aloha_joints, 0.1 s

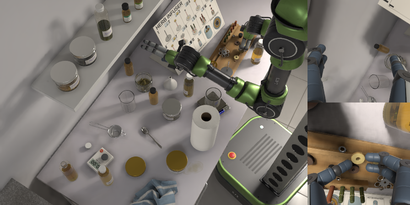R joints -18 -9 87 -37 -64 -90, 431 -156 23, 9 12 -99, -56 83 5, 24, tips 0 -21 130, 12 20 130, -12 20 130. L joints 22 -10 122 21 -84 4, 550 334 305, 92 14 -36, -27 -43 -86, 126, tips 0 75 145, 12 -74 147, -12 -74 147. Torso joints 751. Base. Camera -200 951 1588, 39 -30 -87, -68 -74 -5
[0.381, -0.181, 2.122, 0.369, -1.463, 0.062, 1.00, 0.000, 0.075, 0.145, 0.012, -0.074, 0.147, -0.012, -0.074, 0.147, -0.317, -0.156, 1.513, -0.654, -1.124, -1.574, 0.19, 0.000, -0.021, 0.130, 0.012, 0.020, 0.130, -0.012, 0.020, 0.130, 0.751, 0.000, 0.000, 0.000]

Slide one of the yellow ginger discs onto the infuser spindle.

[0.381, -0.181, 2.122, 0.369, -1.463, 0.062, 1.00, 0.000, 0.075, 0.145, 0.012, -0.074, 0.147, -0.012, -0.074, 0.147, -0.317, -0.156, 1.513, -0.653, -1.124, -1.575, 0.09, 0.000, -0.016, 0.130, 0.012, 0.013, 0.130, -0.012, 0.013, 0.130, 0.751, 0.000, 0.000, 0.000]
